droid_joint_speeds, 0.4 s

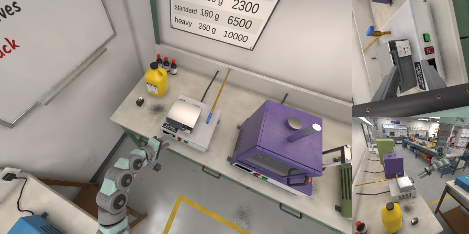R joints -62 -2 -21 34 -85 -26 -60, 485 172 218, 75 -24 -61, -63 0 -78, 46. Torso joints 526. Camera 278 28 946, 42 21 -88, 44 -90 0

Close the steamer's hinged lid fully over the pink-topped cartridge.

done
